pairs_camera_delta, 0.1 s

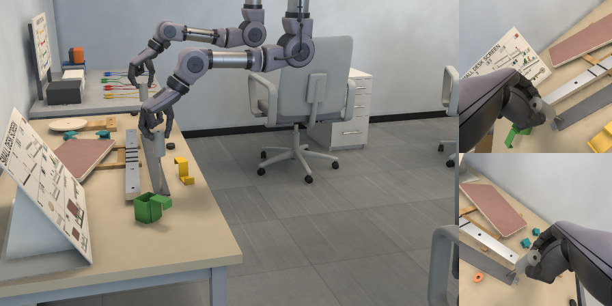R -328 -257 1842, 2 95 30, -97 9 -22, 26, tips 15 23 124, 22 65 125, 5 63 125, -12 43 56, -28 40 51. L -200 -52 1357, 1 94 33, 97 -9 22, 26, tips 14 -22 125, 22 -63 125, 5 -63 126, -12 -43 56, -28 -40 51. Base. Camera 1336, -1 -94 -34

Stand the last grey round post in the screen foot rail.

R: position x=-1 y=+7 z=+2 rotation rx=-0.5 ry=+0.1 rz=+0.3 grip=-15 thumb thumb_x=+3 thumb_y=+20 thumb_z=-5 index index_x=-1 index_y=-10 index_z=-3 middle middle_x=+0 middle_y=-8 middle_z=-4 ring ring_x=+0 ring_y=+0 ring_z=+0 little little_x=+0 little_y=+0 little_z=+0 | L: position x=-1 y=+7 z=+3 rotation rx=-0.2 ry=+0.0 rz=+0.0 grip=-15 thumb thumb_x=+3 thumb_y=-22 thumb_z=-6 index index_x=-1 index_y=+13 index_z=-5 middle middle_x=+0 middle_y=+7 middle_z=-3 ring ring_x=+0 ring_y=+1 ring_z=+0 little little_x=+0 little_y=+0 little_z=+0 | base forward=+0 left=+0 turn_left=+0.0
